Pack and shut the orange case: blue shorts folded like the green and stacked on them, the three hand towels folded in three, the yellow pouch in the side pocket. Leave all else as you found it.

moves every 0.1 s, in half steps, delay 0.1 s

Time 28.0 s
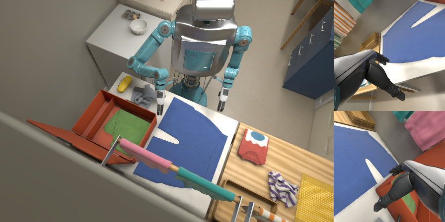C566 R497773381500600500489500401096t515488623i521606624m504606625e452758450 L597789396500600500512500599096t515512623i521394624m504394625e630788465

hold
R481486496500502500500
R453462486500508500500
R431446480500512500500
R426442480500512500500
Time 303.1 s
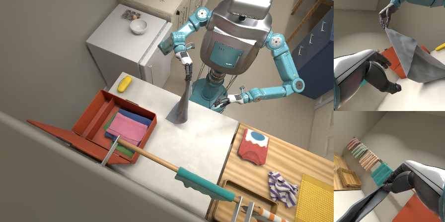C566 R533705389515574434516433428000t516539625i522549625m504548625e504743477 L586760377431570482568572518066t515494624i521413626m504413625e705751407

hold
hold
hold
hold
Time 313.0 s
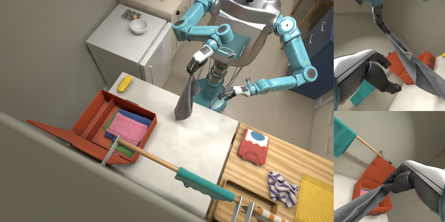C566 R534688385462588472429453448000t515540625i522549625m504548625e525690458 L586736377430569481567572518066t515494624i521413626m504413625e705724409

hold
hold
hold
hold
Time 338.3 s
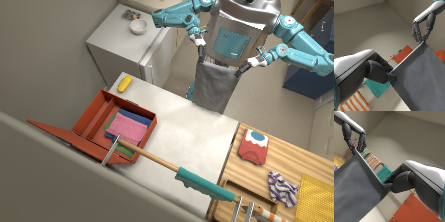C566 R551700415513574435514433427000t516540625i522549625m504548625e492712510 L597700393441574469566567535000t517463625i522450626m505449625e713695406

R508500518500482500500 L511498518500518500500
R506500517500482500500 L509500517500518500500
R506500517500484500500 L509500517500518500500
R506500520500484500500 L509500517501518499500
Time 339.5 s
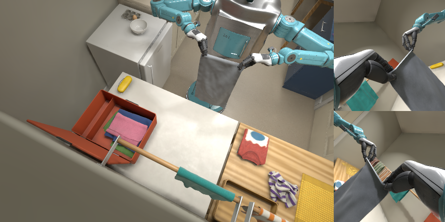C566 R556700426534574442537433436000t516540625i522549625m504548625e490705523 L602700404434574490573567511000t517463625i522449626m505450625e723690414

hold
hold
hold
R499508499e500510500 L499508499e497518497
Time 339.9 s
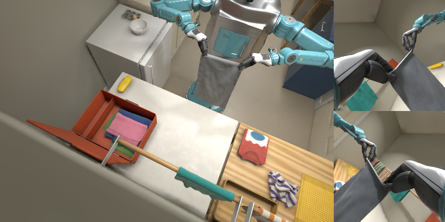C566 R556700426534574442538433436000t516540625i522549625m504548625e490705523 L602700403434574491573567511000t517463625i522449626m505450625e723690414

R499524499e500530497 L499524499e496542493
R499542499e500552494 L500542497501500499500e496564493
R499554499e500562494 L500554497e496574493
R499550499500500500500e500560494 L499552499e497570494
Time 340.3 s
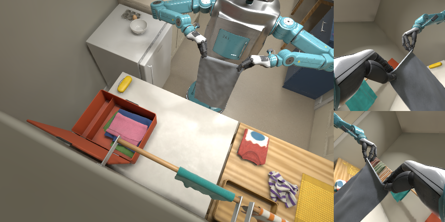C566 R556706425534574442537433436000t516540625i522549625m504548625e490714523 L602706403434575491574567511000t517463625i522449626m505450625e722701412

R500544500e498552496 L500544500e497560494
R499538501e497546494 L501538501e498554496
R499542501e497550494 L501542501e497558494
R500542500e497554492 L500544500e497562494
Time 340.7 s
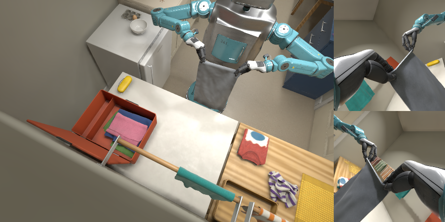C566 R555716425534574442537433436000t516540625i522549625m504548625e489725522 L602716403434575491574567511000t517463625i522449626m505450625e722714411

R500540500e497552492 L500542500e496562493
R499532501e495548490 L501532501e494560492
R500518503e497538489 L503518503e494548492
Le496526496
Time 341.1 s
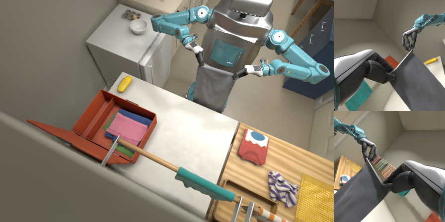C566 R555724425534574442537433436000t516540625i522549625m504548625e489735519 L602724403434575491574567511000t517463625i522449626m505450625e720726409

L501498501
R500498503
hold
hold
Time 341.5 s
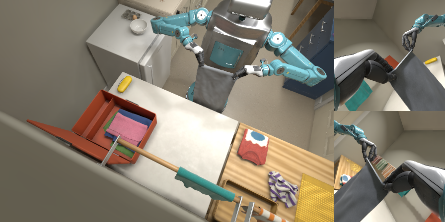C566 R556723426534574442537433436000t516540625i522549625m504548625e489735519 L602723404434575491574567511000t517463625i522449626m505450625e720727409

hold
R492506482500502500500 L491506483500498500500
R483512465500506500500 L483512465499494501500
R477516454500506500500 L477516454500492500500
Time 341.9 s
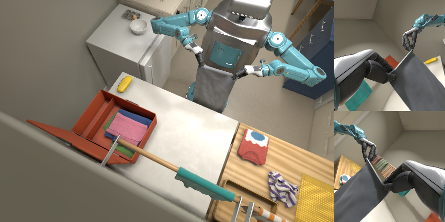C566 R555724423534574442537433435000t516540625i522549625m504548625e489737517 L601724401434574490573567512000t517463625i522449626m505450625e718728408

R477514454500506500500 L477516454500492500500
R479514455499508501500 L479514455500492500500
R479514455500508503500 L479514455499492501500
R479514455501508501500 L479514455497492500500
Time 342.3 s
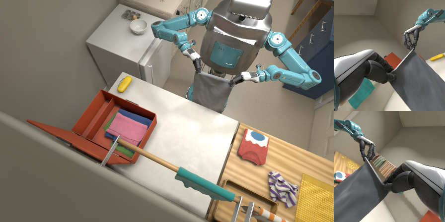C566 R550727414530574440533433434000t516540625i522549625m504548625e491740511 L596727392434574486573567516000t517463625i522449626m505450625e713732404

R479514455500508500500 L479514455499492499500
R479518455 L479518453500494500500
R477522454500504500500 L479522453500494500500
R476524453500506500500 L479524453500494500500
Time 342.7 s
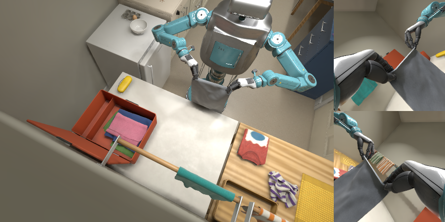C566 R546730404528575439531433432000t516540625i522549625m504548625e492743505 L591731382435574483572567519000t517463625i522449626m505450625e707735402

R476526453500506500500 L479524453500494500500
R479524453499506501500 L479524453499494501500
R479524453499506501500 L479524453
R477524454500506500500 L479524453500496500500
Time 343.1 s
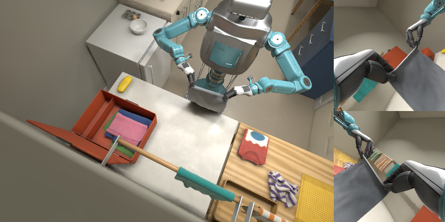C566 R541736394525575438528433431000t516540625i522549625m504548625e495746499 L587736372436574480571567521000t517463625i522450626m505450625e702738400

R477522454 L477522451500494500500
R477524454500504500500 L477522454500494500500
R479524453499506501500 L477522454
R479526455 L482526455500496500500
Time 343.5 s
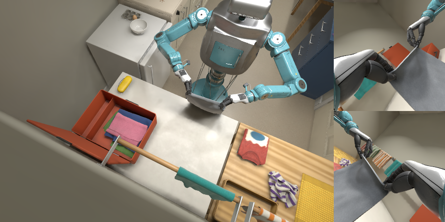C566 R536741385523575438526433430000t516540625i522549625m504548625e497748494 L582740363437574478570567524000t517463625i522450626m505450625e696740398

R480528460500502500500 L482528458
R480528462 L482528461e477496492
R482528461 L482528461
R482528461 L483528460
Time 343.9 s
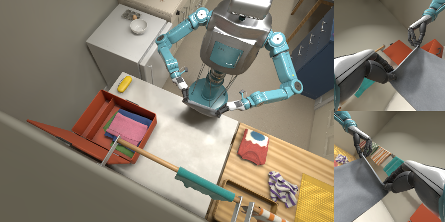C566 R532746376523575437525433430000t516540625i522549625m504548625e500748489 L578746354437574478570567525000t517463625i522450626m505450625e690739396

R482530461 L483528460
R480528462 L482528461
R480528462 L482528461
R480528462 L482530461
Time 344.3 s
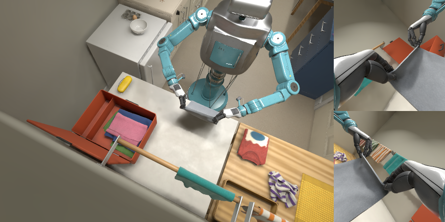C566 R528752368523575437525433430000t516540625i522549625m504548625e504749483 L574752346437574478570567525000t517463625i522450626m505450625e683741395

R482528461 L483528462
R483524468 L486524468
R486520474500498500500 L489520473499502501500
R488518478 L489518476
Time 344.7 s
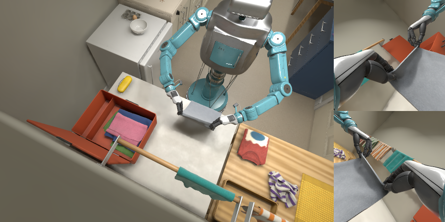C566 R525758361523575437525433430000t516540625i522549625m504548625e509750476 L571757339437574478570567525000t517463625i522450626m505450625e675745395

R488518478 L489520476499502499500
R488518478499498501500 L491516475
R489516476 L489516476500502500500
R489518476 L489518476500502500500
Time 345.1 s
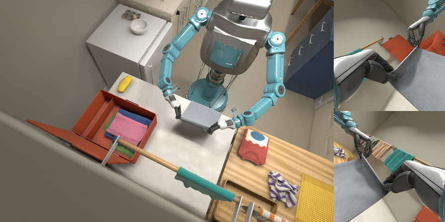C566 R522761356524574437527433431000t516540625i522549625m504548625e513750471 L568761334436574479570567523000t517463625i522450626m505450625e667747396

R486518476500498500500 L489520476500502500500
R488518478 L489518476
R488516478501498501500 L489516476500502500500
R488518478 L491516475
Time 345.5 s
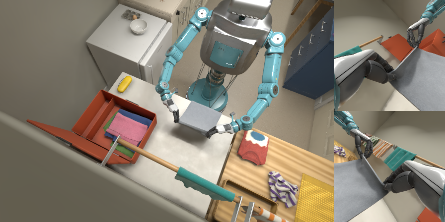C566 R520765351525574438528433431000t516540625i522549625m504548625e519747464 L566765329436574480571567522000t517463625i522450626m505450625e657746397

R489518479 L491516478500502500500
R494512486500498500500 L494512486
hold
hold
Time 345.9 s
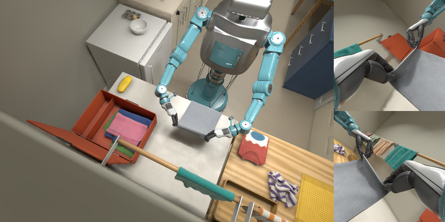C566 R518768348526574438529433432000t516540625i522549625m504548625e524741457 L564768325435574481571568521000t517463625i522450626m505450625e649742397

hold
hold
L500500500
hold
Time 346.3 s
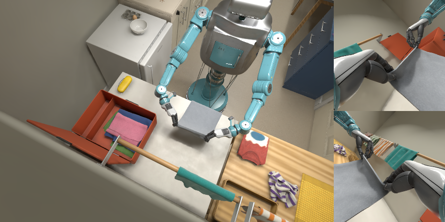C566 R518768348526574438529433431000t516540625i522549625m504548625e524741457 L564768325435574480571567521000t517463625i522450626m505450625e650742397

hold
hold
hold
hold
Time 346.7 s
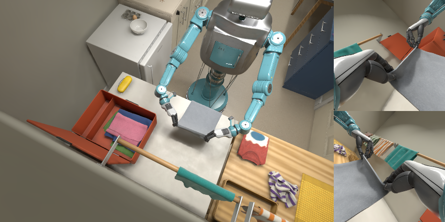C566 R518768348526574438529433431000t516540625i522549625m504548625e524741457 L564768325436574480571567521000t517463625i522450626m505450625e650742397

hold
hold
hold
hold
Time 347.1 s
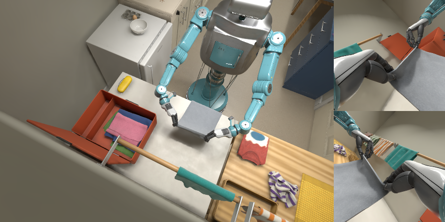C566 R518768348526574438529433431000t516540625i522549625m504548625e524741457 L564768325436574480571567521000t517463625i522450626m505450625e650742397

hold
hold
hold
hold
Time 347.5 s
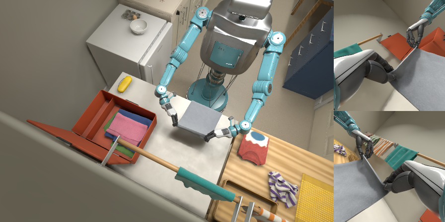C566 R518768348526574438529433431000t516540625i522549625m504548625e524741457 L564768325436574480571567521000t517463625i522450626m505450625e650742397

hold
hold
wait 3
R501494499500502500500 L501494499
R503486497500504500500 L503490497500498500500
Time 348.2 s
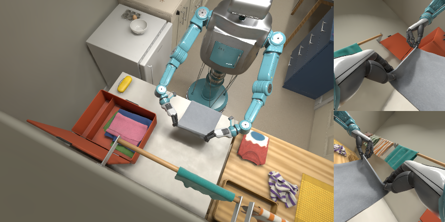C566 R518768348526574438529433431000t516540625i522549625m504548625e523742458 L564768325436574481571567521000t517463625i522450626m505450625e650742397

R503482497500504500500 L504488496499496501500
R504484498497504500500 L507490496499496501500
R506484497497504500500 L505488494499496501500
R506484497 L504486496
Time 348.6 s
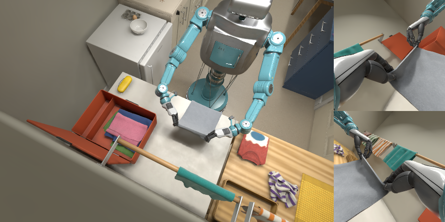C566 R519765347524574437527433431000t516540625i522549625m504548625e522744460 L565765324435573479570568523000t517463625i522450626m505450625e652743397

R504482496499504499500 L504486496500496500500
R504484496 L504488496
L503494497499498501500
R500496500
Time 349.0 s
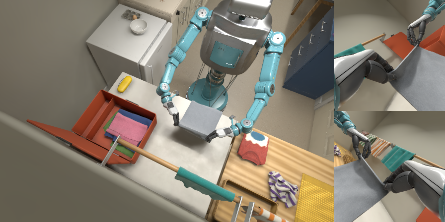C566 R520761346523573436525432431000t516540625i522549625m504548625e521744460 L566763324436573477569568524000t517463625i522450626m505450625e654743396

R500498500
hold
hold
hold
